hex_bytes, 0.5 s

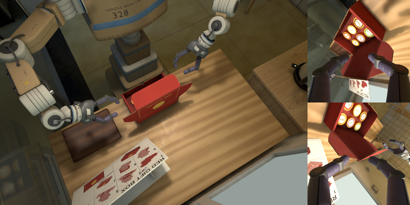R -163 756 253, 74 59 32, 23 -67 71, 38, tips 0 -27 146, 0 27 147. L 116 790 455, -53 78 -33, 84 43 -34, 38, tips 0 28 146, 0 -27 146. Base. Camera 1808, -1 94 35, 100 1 0

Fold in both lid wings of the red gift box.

6E76CA84D9F1A9561AB218008008008008008005CBA8366A7FB84D702B38800800800800800800800800800
